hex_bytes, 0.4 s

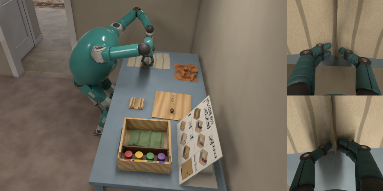R 75 1073 1738, 3 100 0, 100 -3 -8, 18, tips 0 -17 144, 12 18 146, -12 18 146. L 88 1073 1960, 1 100 0, -100 1 7, 19, tips 0 19 145, 12 -17 146, -12 -18 146. Base. Camera 1090, 2 63 77, 100 -4 0

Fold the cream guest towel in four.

800800800800800800FFF8008B27C38007767CF8007847D0800800800800800800FFF8007267AA8008AA7C68008A87C6800800800
